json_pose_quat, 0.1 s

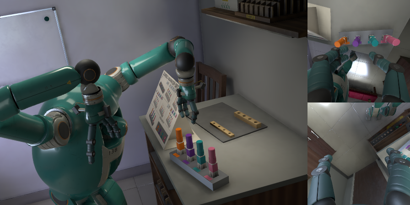R 307 -314 346, 0 0 -100, 0 100 0, 126, tips 0 -75 146, 12 74 147, -12 74 147. L 439 105 247, -6 6 -100, 71 -70 -9, 50, tips 0 34 145, 12 -33 146, -12 -33 146. Base. Camera 861 -1082 832, -40 84 -37, 92 37 -14
{"right": {"position": [0.307, -0.314, 0.346], "rotation": [0.001, 0.000, 1.000, 0.001], "gripper": 0.126, "thumb": [0.000, -0.075, 0.146], "index": [0.012, 0.074, 0.147], "middle": [-0.012, 0.074, 0.147]}, "left": {"position": [0.439, 0.105, 0.247], "rotation": [0.041, -0.921, -0.387, 0.015], "gripper": 0.050, "thumb": [0.000, 0.034, 0.145], "index": [0.012, -0.033, 0.146], "middle": [-0.012, -0.033, 0.146]}, "base": [0.000, 0.000, 0.000]}

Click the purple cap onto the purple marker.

{"done": true}
